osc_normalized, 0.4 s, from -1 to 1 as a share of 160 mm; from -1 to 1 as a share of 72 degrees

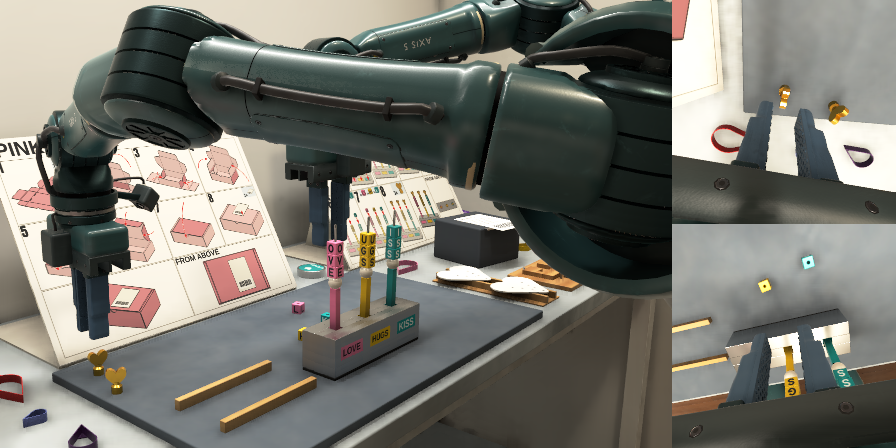R 485 1 154, -1 0 -100, 0 -100 0, 25. L 615 261 75, 1 0 -100, -99 13 -2, 21. Base. Camera -101 686 370, 63 -75 -22, -76 -65 1

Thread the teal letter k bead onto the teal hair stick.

[0.183, -0.169, -0.394, -0.002, 0.000, 0.051, 0.55, 0.000, 0.000, 0.000, 0.000, 0.000, 0.000, 0.62, 0.000, 0.000, 0.000]
